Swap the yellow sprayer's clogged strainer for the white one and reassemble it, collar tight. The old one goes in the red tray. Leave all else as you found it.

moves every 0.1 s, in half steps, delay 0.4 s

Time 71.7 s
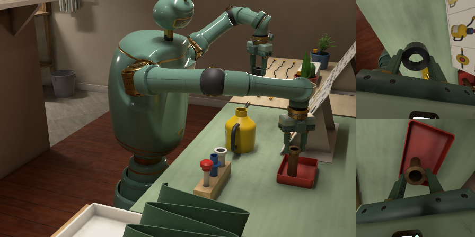C521 R600663588500600500599500513056e529596576 L588625710500600500557500418054e566574779

R499472501
R492450500
R463438499
R433440499500500500503
R408458498
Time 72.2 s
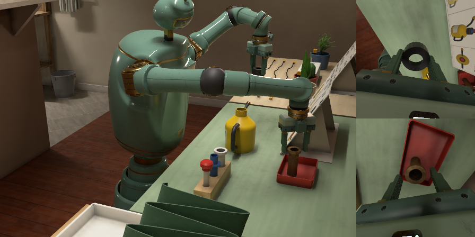C521 R600661588500600500599500513064e529595576 L588625710500600500557500418054e566574779

R395482497
R389494497
R387498497500500503500
R388506496
R389512497
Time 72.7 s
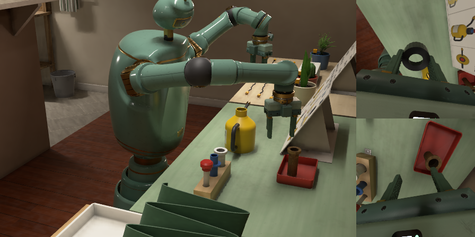C521 R579649587501600500599499513067e513585563 L587625710500600500557500418054e566574779

R391518498
R394524498
R411524497
R435520498
R463512499
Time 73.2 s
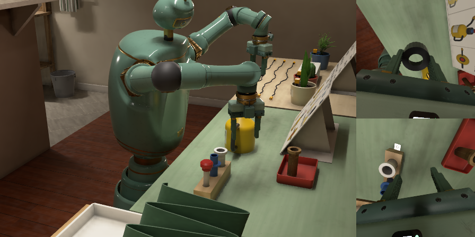C521 R549651587501600500599499513067e489586549 L588625710500600500557500418054e566574779

hold
hold
hold
R500518500
R500536500500500500493
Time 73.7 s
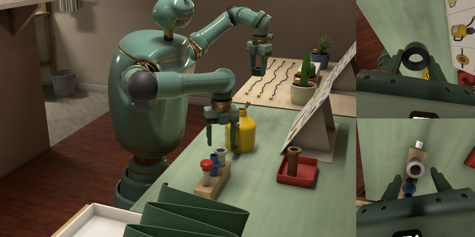C521 R537655586500600500599500513067e477590545 L587625710500600500557500418054e566574779

R500536500
R500524500
R500510500
hold
hold
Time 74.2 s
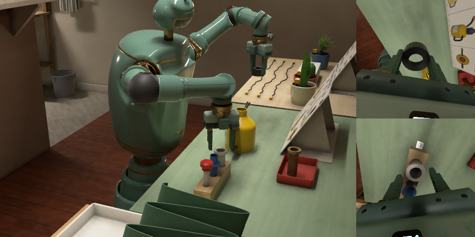C521 R537661586500600500599500513060e478592545 L588625710500600500557500418054e566574779

R500498500500500500473
hold
R499500501
hold
hold
hold
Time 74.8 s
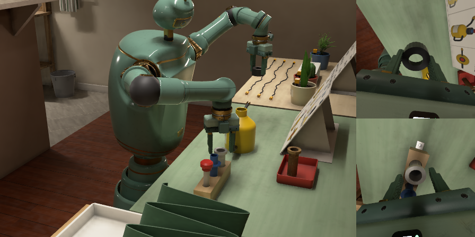C521 R537662586500600500599500513045e479593545 L587625710500600500557500418054e566574779

R499470499
R497438500
R499412501e486460506
R500398503e492452512
R503392511e499448516
R508394524
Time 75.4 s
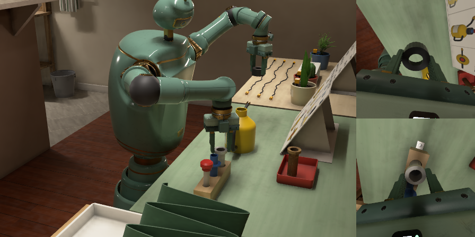C521 R537658586500600500599500513045e477590545 L588625710500600500557500418054e566574779

R515404543
R523416561
R531436579
R536458592
R539480597
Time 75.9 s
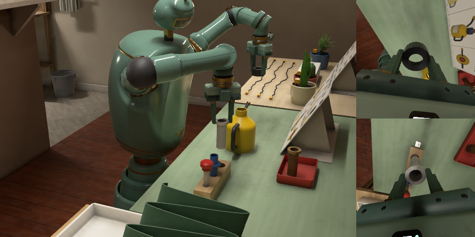C521 R539630589500600500599500513045e479576550 L587625710500600500557500418054e566574779

R540492601
R542500603
R542504603
R541504604
R540504601
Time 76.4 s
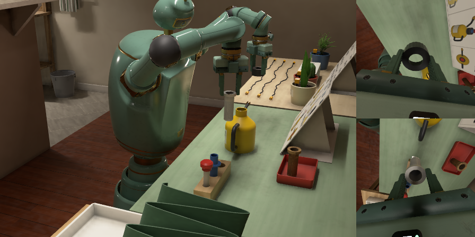C521 R549617616499600499599501513045e499566563 L587625710500600500557500418054e566574779

R534504588e552492571
R527502568
R516500539
hold
hold
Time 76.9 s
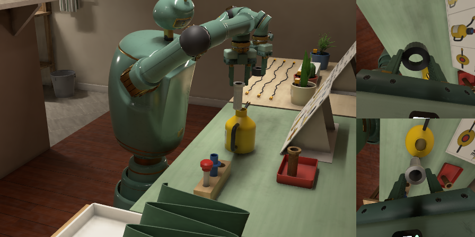C521 R559618641499600499599501513045e518563583 L588625710500600500557500418054e566574779

hold
R501512499
R503522497
R501524496
R499524499
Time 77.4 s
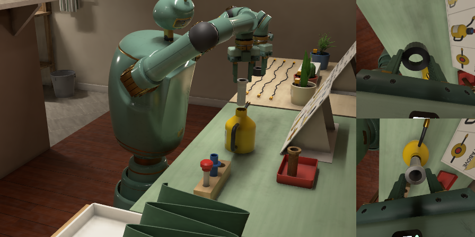C521 R562618648500600500599500513045e521563587 L587625710500600500557500418054e566574779

R499534501
R500548500
R499558499
R499562499
R499560501
